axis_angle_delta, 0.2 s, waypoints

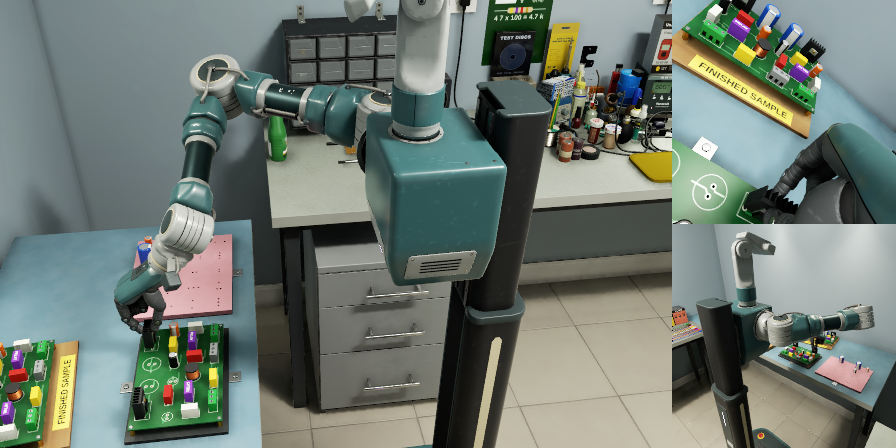R 508 -68 58, -4 -1 -100, 100 -6 -4, 2, tips 15 34 124, 16 57 125, 7 45 63, -10 43 56, -22 42 51. Base. Camera 295 856 885, -12 -82 -56, -99 14 0

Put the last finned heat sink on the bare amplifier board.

position: 0.0 0.0 -0.6; rotation: -0.95 0.32 -0.01 0.4; gripper: 0.0; thumb: 0.2 1.6 -0.5; index: 0.2 -1.4 -0.5; middle: 0.0 0.0 0.0; ring: 0.0 0.0 0.0; little: 0.0 0.0 0.0
base: 0.0 0.0 0.0
